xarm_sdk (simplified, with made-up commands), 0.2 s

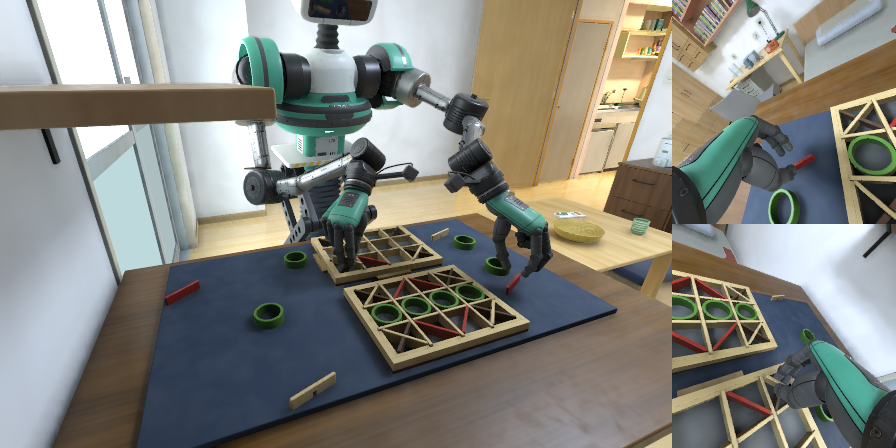R 499 -158 49, 7 -4 -100, 56 -83 7, 0, tips 15 38 124, 23 53 126, 7 54 125, -11 42 56, -22 42 51. L 681 98 61, 11 4 -99, -93 -34 -12, 20, tips 15 -30 124, 24 -64 126, 7 -64 126, -10 -40 66, -22 -39 59. Base. Camera 1019 -441 384, -83 40 -40, 44 90 -1
right.set_servo_cartesian([498.6, -158.3, 49.2, 176.0, -2.1, 34.3])
right.set_gripper_position(3)
right.move_thumb(14.9, 38.5, 124.3)
right.move_index(22.8, 53.4, 125.8)
right.move_middle(6.8, 54.3, 125.2)
right.move_ring(-10.5, 42.3, 56.1)
right.move_little(-22.1, 42.2, 50.6)
left.set_servo_cartesian([681.4, 98.1, 61.4, -173.2, -0.2, -70.2])
left.set_gripper_position(173)
left.move_thumb(14.9, -29.9, 124.3)
left.move_index(24.3, -64.4, 125.8)
left.move_middle(6.6, -64.4, 125.8)
left.move_ring(-10.0, -40.0, 66.0)
left.move_little(-21.7, -38.9, 59.4)
base.move(0.0, 0.0, 0.0)

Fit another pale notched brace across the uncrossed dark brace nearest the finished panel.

right.set_servo_cartesian([498.2, -158.5, 49.2, 176.1, -2.2, 34.3])
right.set_gripper_position(16)
right.move_thumb(15.0, 37.4, 124.3)
right.move_index(22.8, 54.9, 125.9)
right.move_middle(6.9, 55.8, 125.1)
right.move_ring(-10.3, 42.2, 56.2)
right.move_little(-21.6, 41.7, 50.7)
left.set_servo_cartesian([681.5, 98.0, 61.6, -173.2, -0.2, -70.2])
left.move_thumb(14.9, -29.4, 124.3)
left.move_index(24.3, -64.5, 125.8)
left.move_middle(6.6, -64.9, 125.8)
left.move_ring(-10.0, -40.0, 66.2)
left.move_little(-21.5, -38.9, 59.4)
base.move(-0.1, -0.1, 0.0)
